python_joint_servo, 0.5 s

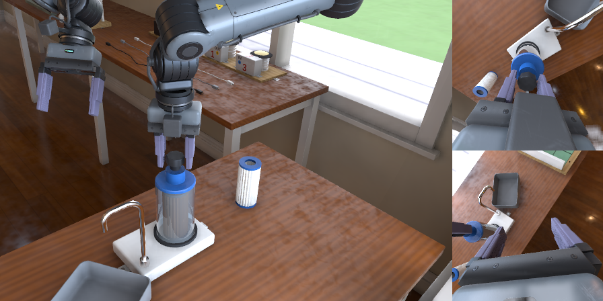R joints 43 68 -108 131 19 -62 -99, 336 -256 1099, 58 -2 -82, -4 -100 0, 94. L joints 53 4 -88 73 -77 -35 155, 384 -33 1025, 0 0 -100, 2 -100 0, 45. Torso joints 728. Base. Camera 1053 73 1470, -85 -1 -53, -5 100 6
right.servo_j([0.746, 1.195, -1.884, 2.280, 0.337, -1.080, -1.722])
right.gripper.move(0.094)
left.servo_j([0.926, 0.072, -1.529, 1.275, -1.345, -0.607, 2.709])
left.gripper.move(0.045)
torso.move(0.728)
base.move(0.000, 0.000, 0.000)

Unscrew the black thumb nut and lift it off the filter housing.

right.servo_j([0.747, 1.195, -1.883, 2.279, 0.336, -1.080, -1.721])
left.servo_j([1.018, 0.065, -1.663, 1.306, -1.288, -0.496, 2.329])
